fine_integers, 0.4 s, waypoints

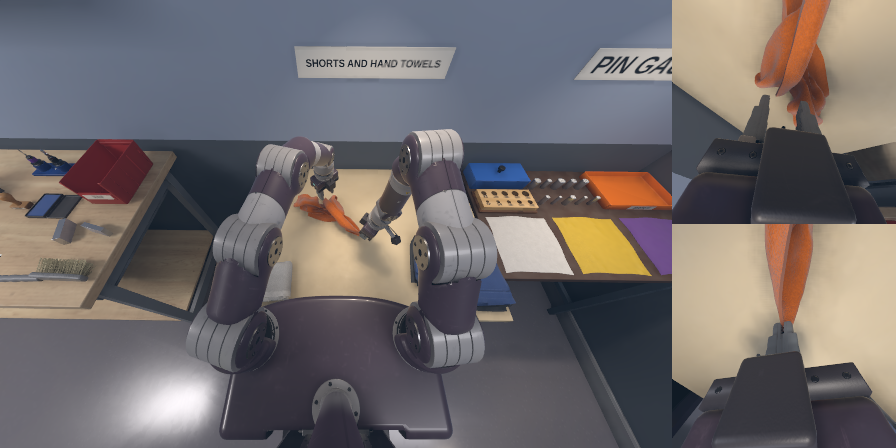R 431 -109 859, 14 21 -97, 82 -57 0, 3. L 596 40 909, 14 -1 -99, -64 76 -10, 40. Base. Head 0 58. Camera 13 -1 1608, 53 0 -85, 0 -100 0
43069,-10946,85887,-26635,-13854,-3357,263,59636,3990,90881,-10337,28243,-814,4016,0,0,0,-15,10109

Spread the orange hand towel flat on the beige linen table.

43072,-10950,85888,-26636,-13877,-3354,31,59837,4007,90380,-10196,28218,-859,3716,0,-1,-1,-5,10110
